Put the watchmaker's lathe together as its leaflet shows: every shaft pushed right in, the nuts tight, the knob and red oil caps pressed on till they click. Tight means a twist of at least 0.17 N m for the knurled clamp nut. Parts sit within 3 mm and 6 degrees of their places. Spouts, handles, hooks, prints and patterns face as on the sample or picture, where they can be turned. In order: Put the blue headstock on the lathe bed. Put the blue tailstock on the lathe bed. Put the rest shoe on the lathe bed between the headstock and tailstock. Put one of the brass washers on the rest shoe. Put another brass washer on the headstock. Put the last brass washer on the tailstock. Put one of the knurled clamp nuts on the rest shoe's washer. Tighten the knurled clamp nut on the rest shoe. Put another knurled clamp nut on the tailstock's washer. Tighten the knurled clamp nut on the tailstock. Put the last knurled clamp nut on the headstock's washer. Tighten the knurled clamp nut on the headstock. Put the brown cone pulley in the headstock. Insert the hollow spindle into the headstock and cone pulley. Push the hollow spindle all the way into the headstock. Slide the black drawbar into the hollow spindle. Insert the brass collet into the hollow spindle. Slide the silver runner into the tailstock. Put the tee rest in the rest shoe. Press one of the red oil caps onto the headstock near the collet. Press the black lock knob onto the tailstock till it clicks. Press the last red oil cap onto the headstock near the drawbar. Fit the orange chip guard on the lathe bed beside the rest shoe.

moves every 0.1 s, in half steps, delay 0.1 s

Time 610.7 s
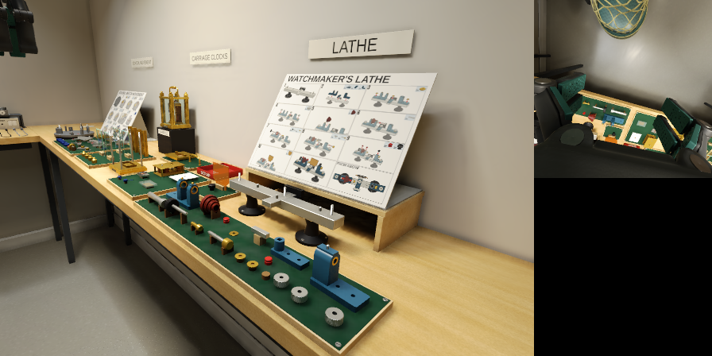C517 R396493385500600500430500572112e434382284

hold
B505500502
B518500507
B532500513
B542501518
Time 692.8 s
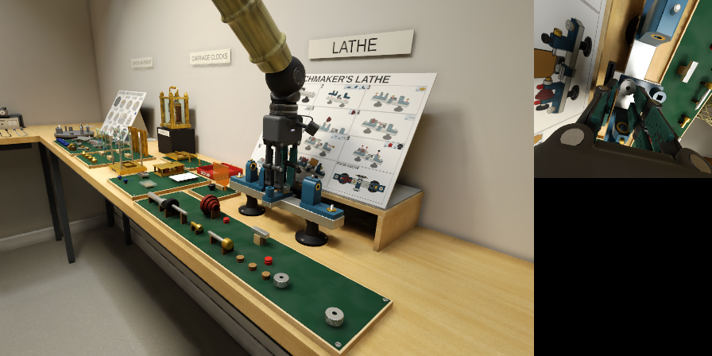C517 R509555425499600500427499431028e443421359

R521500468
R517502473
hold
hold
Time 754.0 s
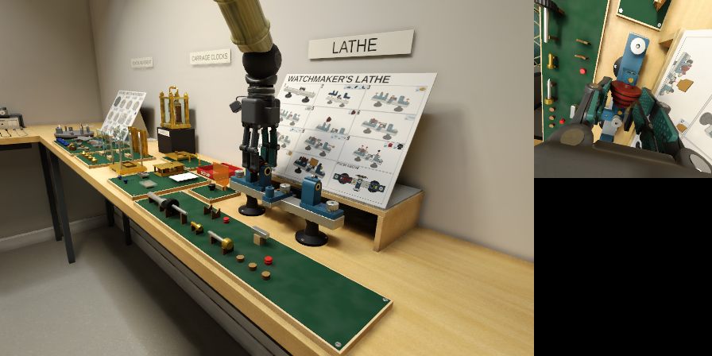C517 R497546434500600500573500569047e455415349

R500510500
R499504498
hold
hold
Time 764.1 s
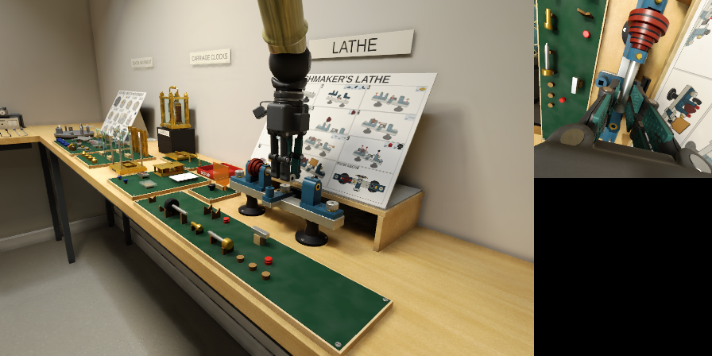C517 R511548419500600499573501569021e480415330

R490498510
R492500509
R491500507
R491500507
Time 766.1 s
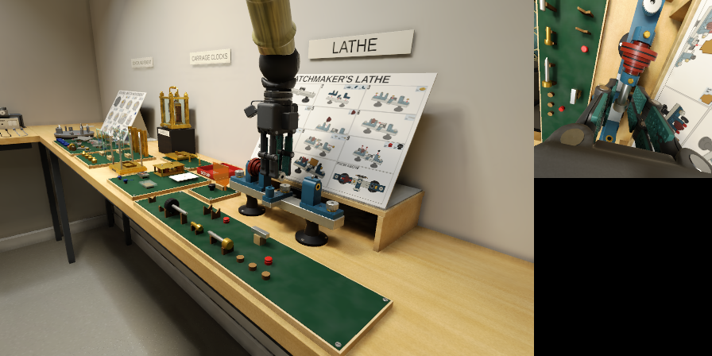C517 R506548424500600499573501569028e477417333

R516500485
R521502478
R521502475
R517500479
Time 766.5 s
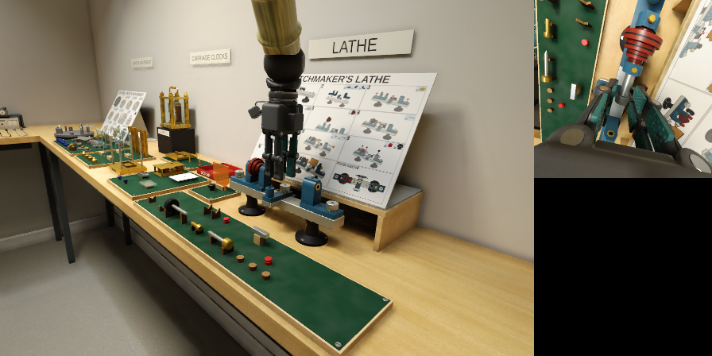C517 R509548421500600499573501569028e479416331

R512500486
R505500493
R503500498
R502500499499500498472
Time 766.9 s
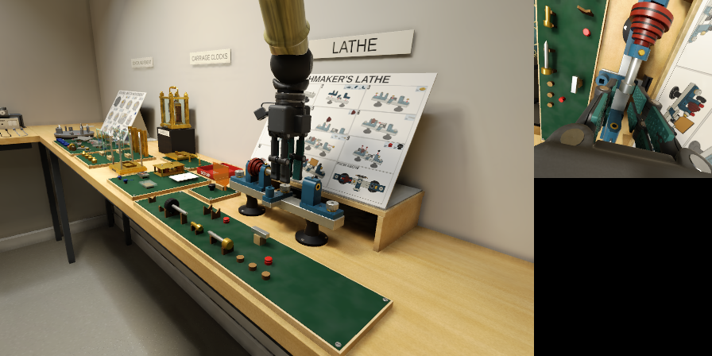C517 R512548417500600500573501569028e480416329

hold
R498498501
hold
hold
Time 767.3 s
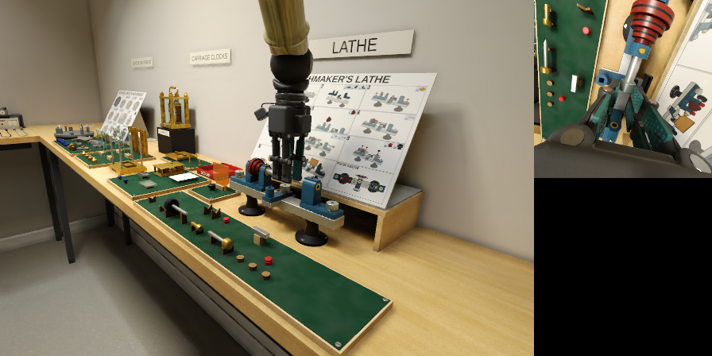C517 R512548417500600499573501569021e480416329

R495496504
R490496510e503502500
R484496515
R483496517
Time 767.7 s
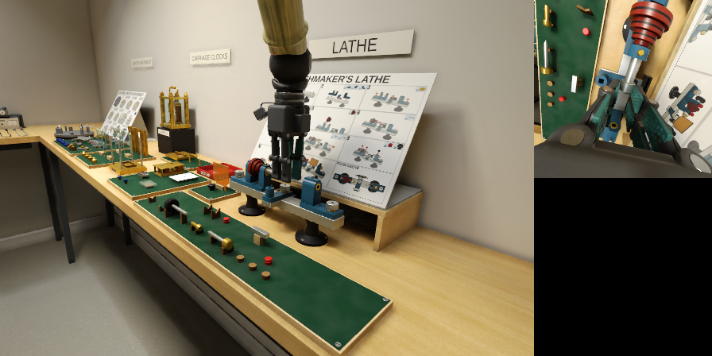C517 R512548418501600498573501569021e480416330

R481498518
R481498518
R481498518
R481498518
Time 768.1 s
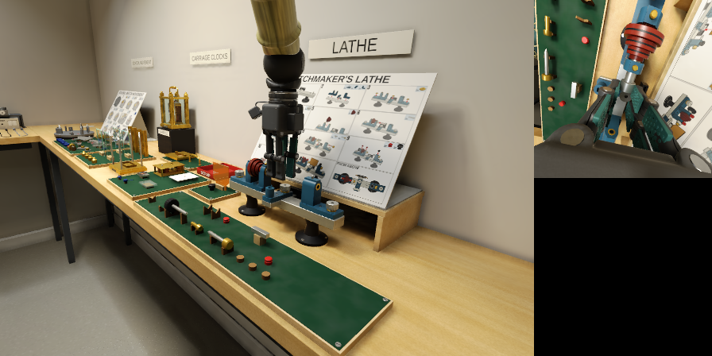C517 R509548421501600498573501569021e478416332

R486498514
R489498509
R494500505
hold
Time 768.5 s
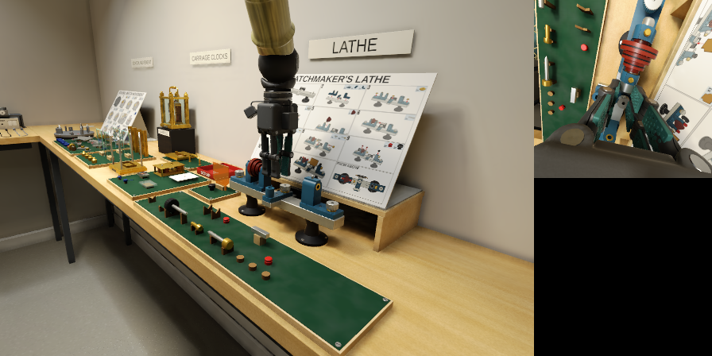C517 R506548424501600498573501569021e476416334

hold
R498500501
R499500498501500502511
hold
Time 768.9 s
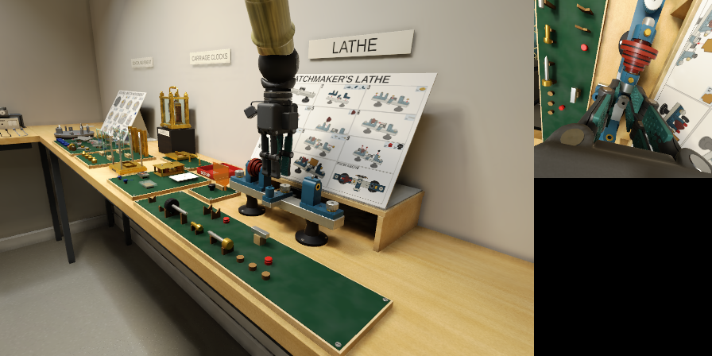C517 R506548424501600498573501569021e476416334

hold
R502498499
hold
R500488500
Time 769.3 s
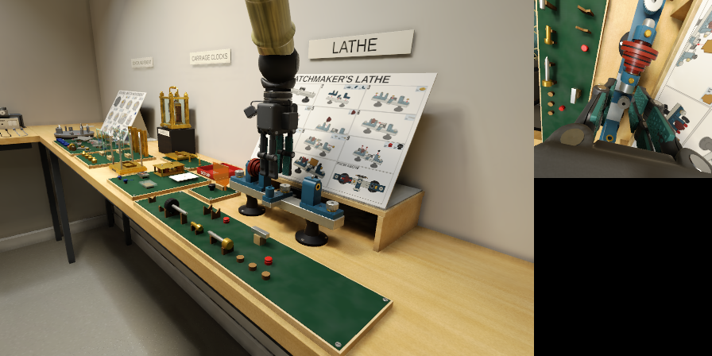C517 R506548424500600499572501569032e477416334

R498478501
R494464499
R486458498e495478484
R467468501e487478487
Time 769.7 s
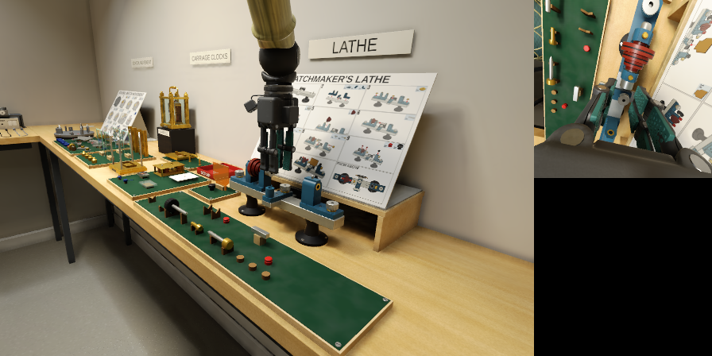C517 R506543424500600499573501569032e476414332

R449486500501500502512e476478499
R432494501e465476505
R422498501e461476508
R418510499e460484514
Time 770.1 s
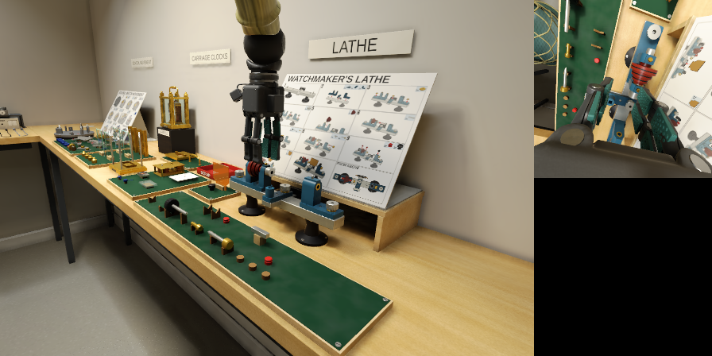C517 R496539424500600500573501569044e471408331

R416522498e461488518
R412536499e462496526
R410542500
R408544500
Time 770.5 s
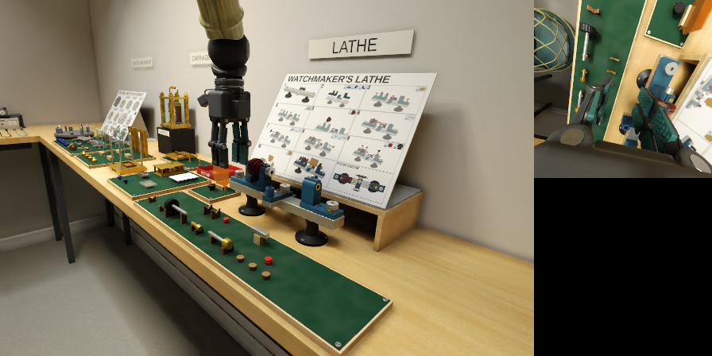C517 R477543423500600500573500569044e461406335

R408544500
R410544500
R415542499e461510531
R430534499501500502500e470510524
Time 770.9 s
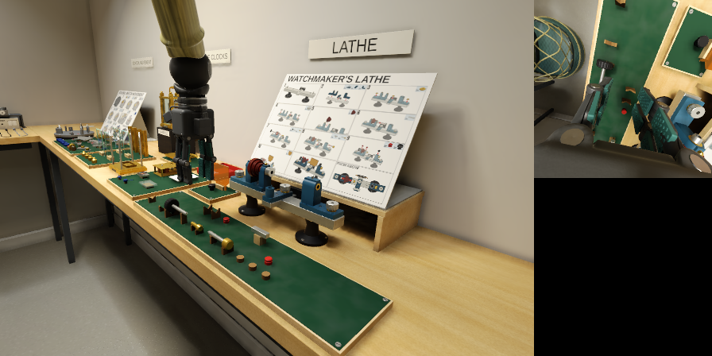C517 R457553424500600499573501569044e449406344

R446526500e472506520
R463518499
R477510500
R487506500
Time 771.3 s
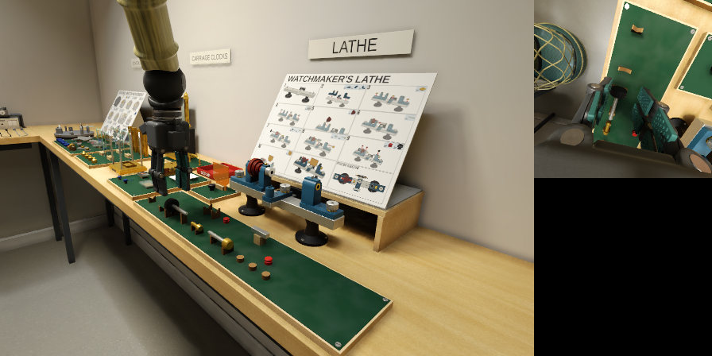C517 R444560423500600500573501569044e443408349

R494504499
R497500500
hold
hold
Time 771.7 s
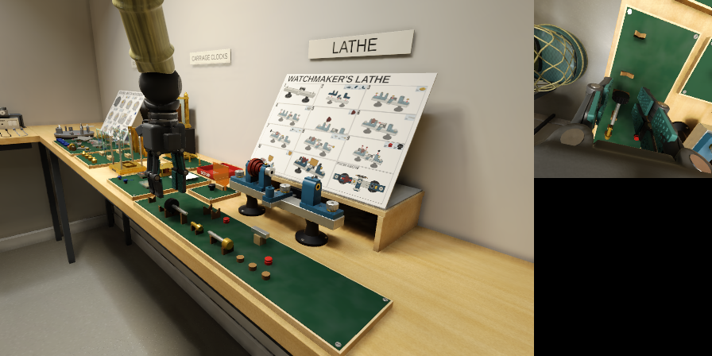C517 R442560424499600500573501569044e442408349

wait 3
R500508500
R500518500
R500526500
R500530500
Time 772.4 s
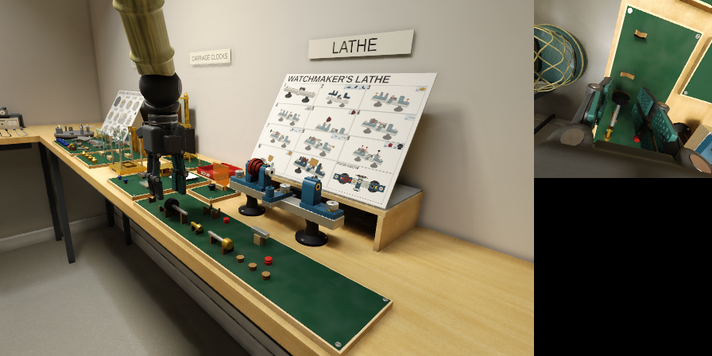C517 R442562424499600500573501569044e442409350

R500526500
R498516501
R497510500
R499506498
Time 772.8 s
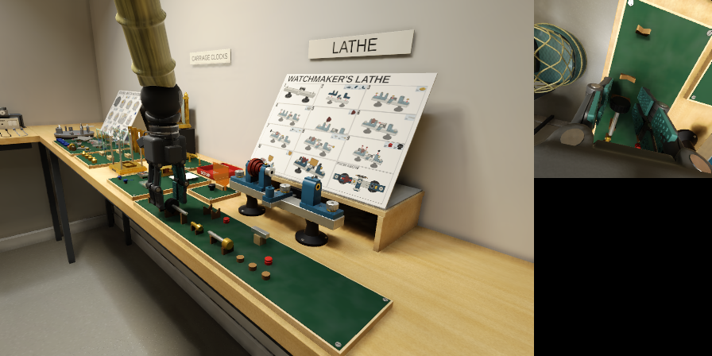C517 R442568424499600500573501569044e442413353

hold
R500500500
R500500500500500500460
R500500500500500500460
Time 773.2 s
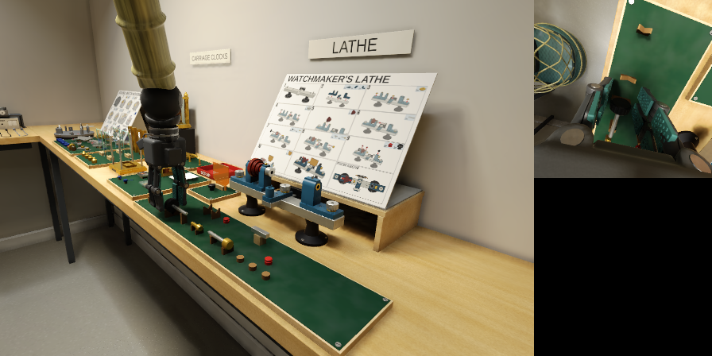C517 R442569424499600500573501569044e442413354

R500500500500500500460
hold
R500492500
R501480502e504490489
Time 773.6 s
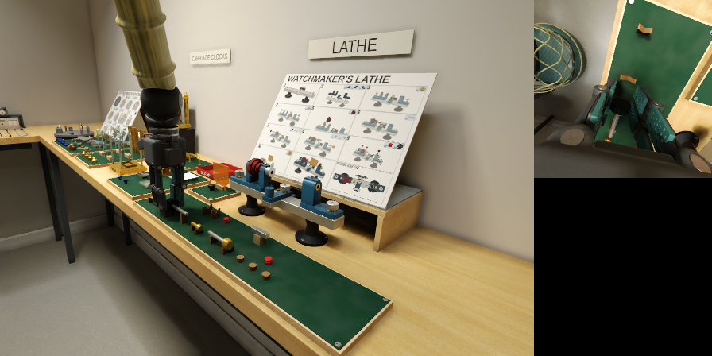C517 R442569424499600500573501569031e442413354

R510468512e512488486
R526458533e520494487
R544452555e528504493
R558454569e533516499
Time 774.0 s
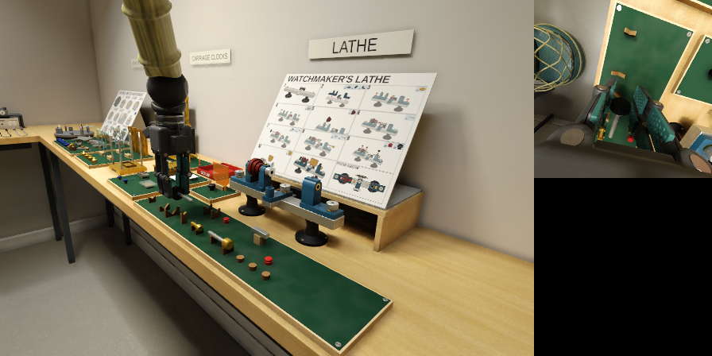C517 R446561429499600500573501569031e444411351

R564456577e533526507
R565458578e532532511
R563458575e526534513
R560458575e522536515
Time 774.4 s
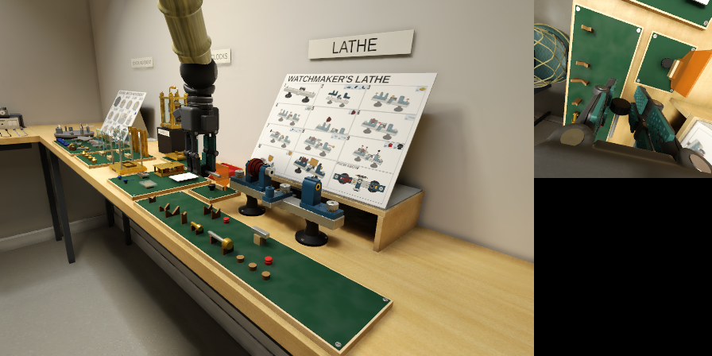C517 R460551445499600499573502569031e452417352

R552466566
R540478550
R525496531
R512512516
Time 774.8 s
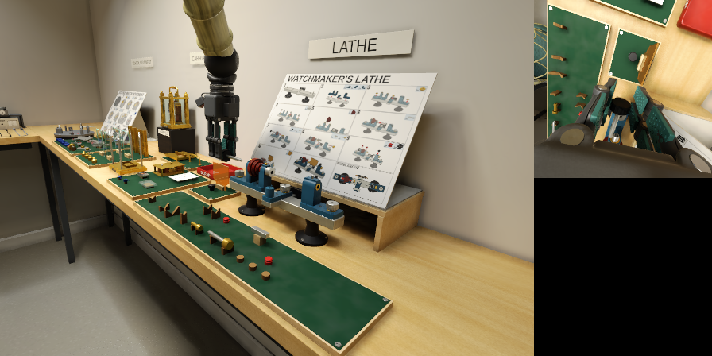C517 R471545458499600499573501569031e456425356

R505516506
R501512502
R498506501
hold
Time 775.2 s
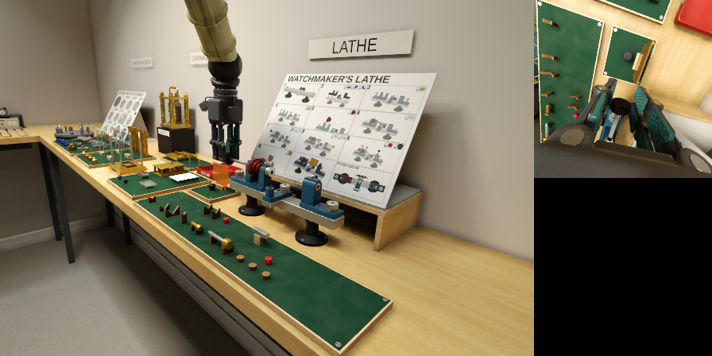C517 R473548459499600500573501569031e456428358

hold
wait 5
R502498499
R505498496501502502500
R507498492
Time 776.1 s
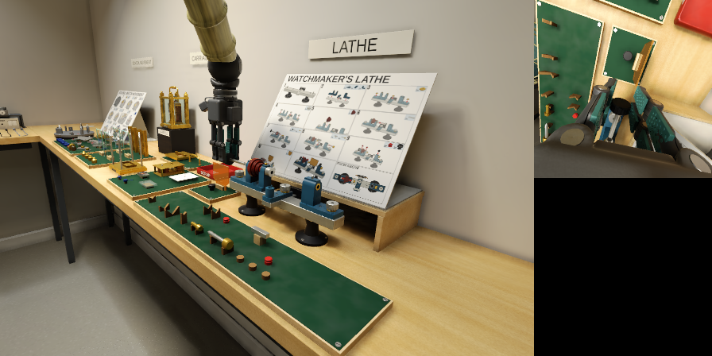C517 R473548459499600500573501569031e456428358

R507498492
R505500493
R505500493
R505500493
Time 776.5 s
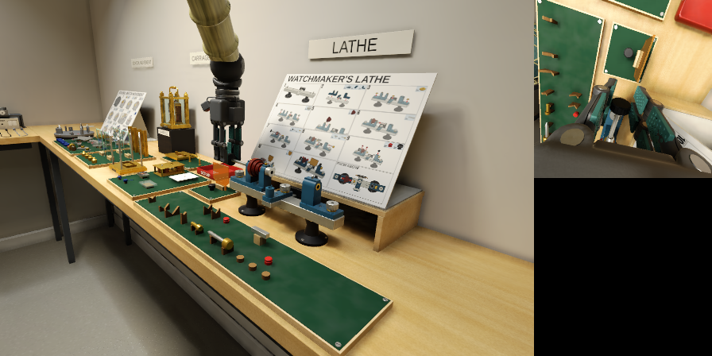C517 R474548458498600500573501568031e457427357

R508498494
R505498493
hold
hold
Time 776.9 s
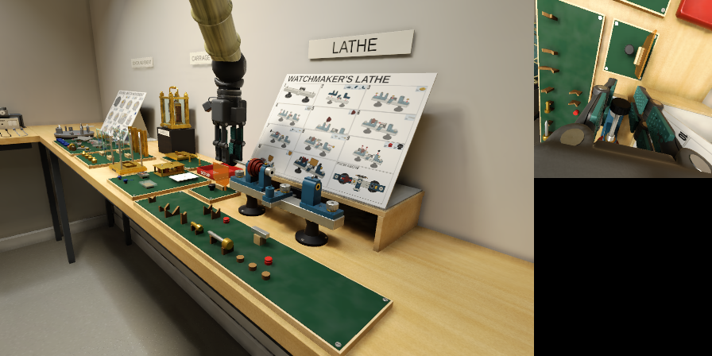C517 R475548457498600501573501568031e458427356

hold
R505500496
R508500491
R512500486
R513500484
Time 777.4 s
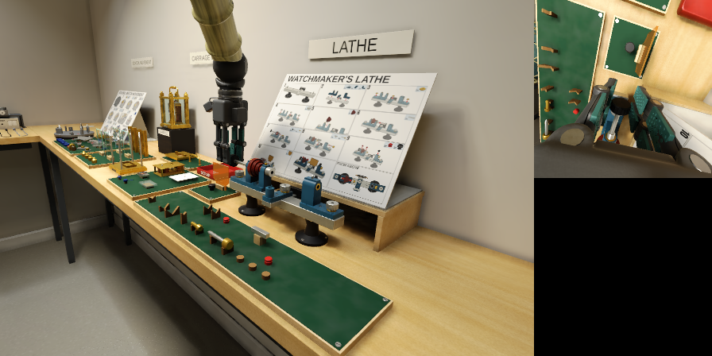C517 R476548456498600501573501568031e459426355

R513500484
R512500486e515498490
R513500487
R514500486
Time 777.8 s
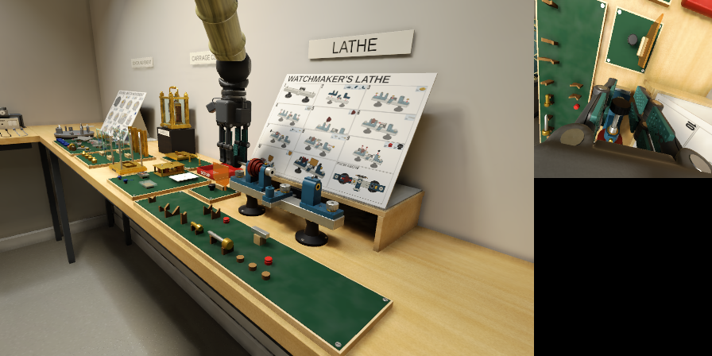C517 R479548453499600500573501569031e461425353

R513500484
R513500484
R512500486
R513500487
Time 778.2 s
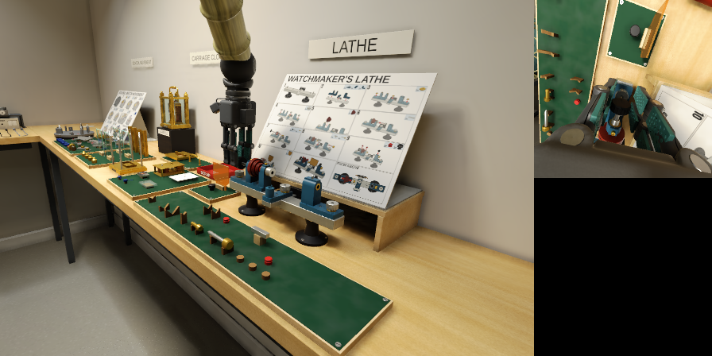C517 R482548450499600500573501568031e463424351

R512500486
R512500486
R508500491
R503500495
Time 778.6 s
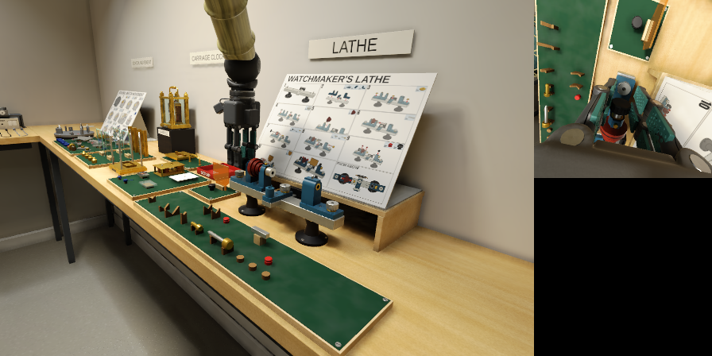C517 R485548447499600501573501568031e464423349

hold
hold
hold
R500500500500500500512
hold
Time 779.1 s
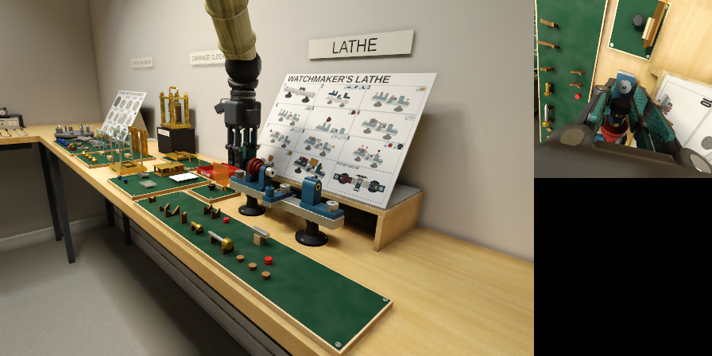C517 R485548447499600500573501568031e465423349

hold
hold
R499492498
R499480498
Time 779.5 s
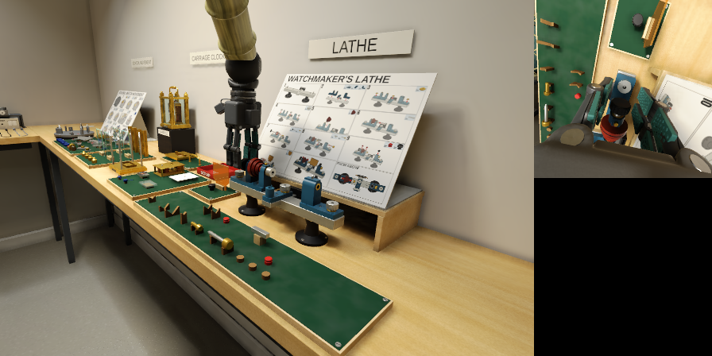C517 R485548446499600500573501568044e465423349

R498468494
R496458488
R489460468e499460467
R483472440e502450455
